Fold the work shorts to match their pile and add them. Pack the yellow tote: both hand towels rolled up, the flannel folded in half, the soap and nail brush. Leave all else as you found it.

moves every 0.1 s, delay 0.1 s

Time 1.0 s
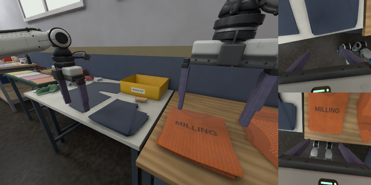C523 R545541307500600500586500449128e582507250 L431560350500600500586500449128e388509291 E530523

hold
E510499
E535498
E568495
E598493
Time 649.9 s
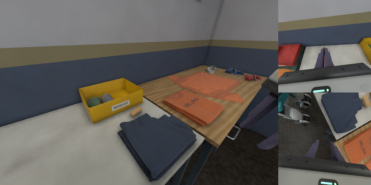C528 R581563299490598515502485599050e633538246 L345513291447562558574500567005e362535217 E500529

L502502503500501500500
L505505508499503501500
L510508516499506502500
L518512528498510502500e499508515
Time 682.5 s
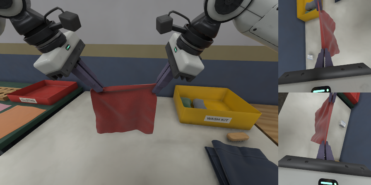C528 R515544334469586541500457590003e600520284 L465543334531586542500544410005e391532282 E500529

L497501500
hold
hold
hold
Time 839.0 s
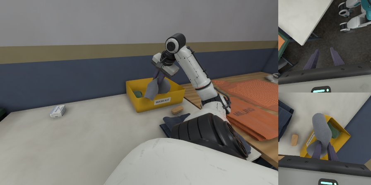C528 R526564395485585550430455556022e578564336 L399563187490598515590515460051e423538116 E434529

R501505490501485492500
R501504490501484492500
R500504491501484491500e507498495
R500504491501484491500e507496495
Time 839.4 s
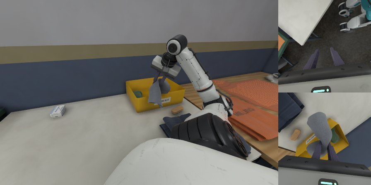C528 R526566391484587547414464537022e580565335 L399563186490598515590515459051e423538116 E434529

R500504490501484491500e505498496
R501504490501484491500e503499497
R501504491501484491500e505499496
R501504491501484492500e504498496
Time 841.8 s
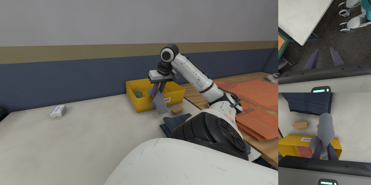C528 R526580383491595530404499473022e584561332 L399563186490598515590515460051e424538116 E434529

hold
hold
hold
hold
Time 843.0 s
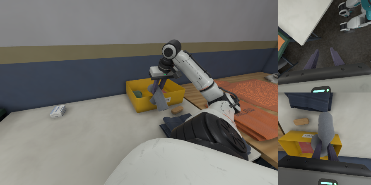C528 R525574385489592537404499474022e583561333 L399563187490598515590515459051e424538116 E434529

R499482507505500502500
R500483507506500502500
R499483508506500501500
R497489513
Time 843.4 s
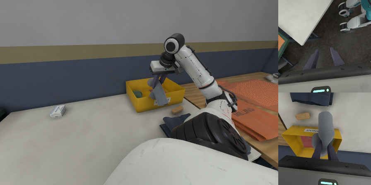C528 R525566388487589544404499474022e581560335 L399563186490598515590515459051e424538116 E434529

R496497519499500500500
R496501521
R496500520498499499500
R495499520
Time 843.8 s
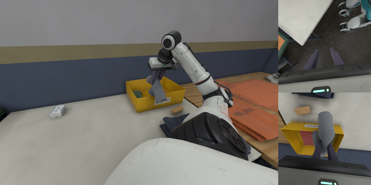C528 R524564396487589543404499473022e579557338 L399563186490598515590515459051e424538116 E434529

R496500521499500499500
R496500521498500499500e488494510
R495500520498500500500e487496510
R495499520499500500500e486496510
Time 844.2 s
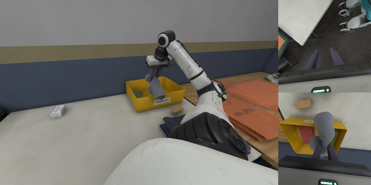C528 R522564405488591540404499473022e574553342 L399563186490598515590515460051e424538116 E434529

R496499520499500499500
R496499521499500499500
R496501520498500499500
R496504517
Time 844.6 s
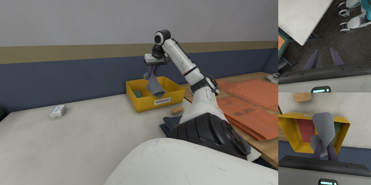C528 R520564414488592537404499473022e568550346 L399563187490598515590515460051e424538116 E434529

R497506514499501500500
R498507512499501500500
R498508512499501500500
R497508512499501500500
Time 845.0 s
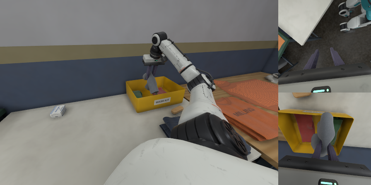C528 R519567421489593535403499474022e565547348 L399563186490598515590515459051e424538116 E434529

R497508512498501499500
R497507512
R497507512499501500500
R498507513499501500500
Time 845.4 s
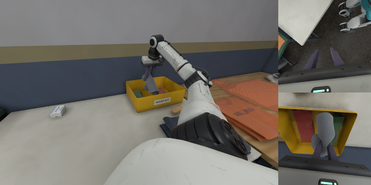C528 R518571426490594533403499475022e562544350 L399563186490598515590515460051e424538116 E434529

R498507512499500500500
R498504507499500500500
R500501502
hold
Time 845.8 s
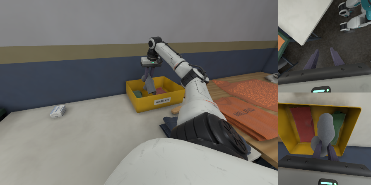C528 R517573430490595531403498476022e559542351 L399563186490598515590515460051e424538116 E434529

hold
hold
hold
hold
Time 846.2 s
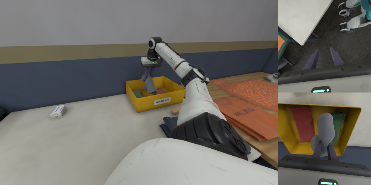C528 R517573430490595531403498476022e559542351 L399563186490598515590515460051e424538116 E434529

hold
hold
hold
hold
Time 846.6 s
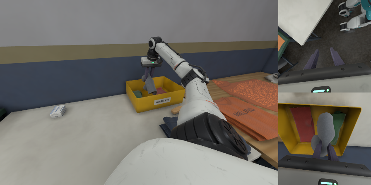C528 R517573430490595531403498476022e559542351 L399563186490598515590515460051e424538116 E434529

hold
hold
hold
hold
hold
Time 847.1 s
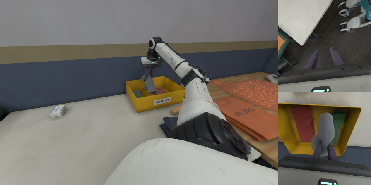C528 R517573430490595531403498476022e559542351 L399563187490598515590515459051e424538116 E434529

hold
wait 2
R501492498501505502500
R502484496502511505500
R503480495502513506500
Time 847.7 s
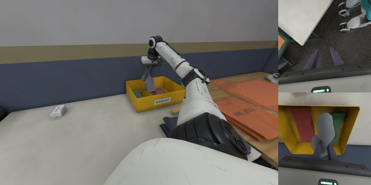C528 R517571429490594533402496481022e559542351 L399563186490598515590515459051e424538116 E434529

R504481495502513506500
R504481495502513506500
R504482495502514506500
R503489496500515506500
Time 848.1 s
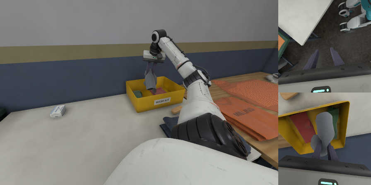C528 R519562427488592538401487501022e561543350 L399563186490598515590515460051e424538116 E434529

R502496498499515507500
R501500498498516508500
R501500498498516508500
R501499498499516507500
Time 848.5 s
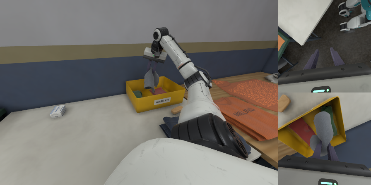C528 R520560426487591540406476524022e562544350 L399563186490598515590515459051e423538116 E434529

R502499498499516507500
R502500498498516508500
R502500498498515508500
R502499498499515508500
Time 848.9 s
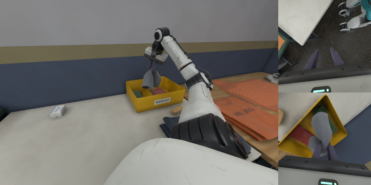C528 R520560425486590541418467546022e563546349 L399563186490598515590515459051e424538116 E434529

R502499498499516508500
R501499498498516508500
R502500498498516508500
R502500498498516507500
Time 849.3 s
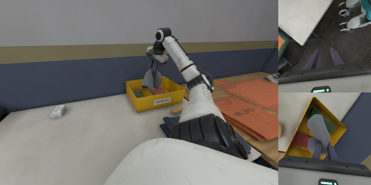C528 R521560424485589543436459565022e564548349 L399563186490598515590515459051e424538116 E434529

R502499498499516507500
R501499499499516508500
R502499499498515508500
R502499498498515508500
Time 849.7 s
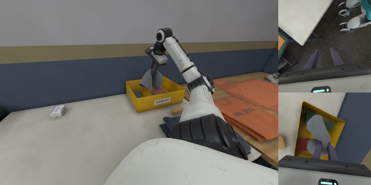C528 R522560424486589544458454578022e565549348 L399563186490598515590515460051e424538116 E434529

R502499498499516508500
R502500498499516508500
R502499498498515507500
R501499499499509504500
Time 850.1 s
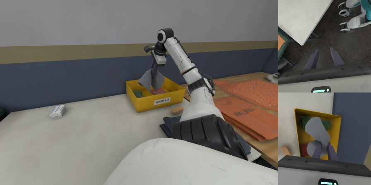C528 R523559423486588546484452586022e566551348 L399563186490598515590515460051e424538116 E434529

hold
hold
hold
hold
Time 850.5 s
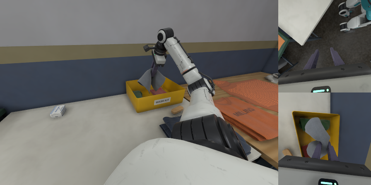C528 R523559423486588546489452587022e566551348 L399563186490598515590515459051e424538116 E434529

hold
hold
hold
hold
hold
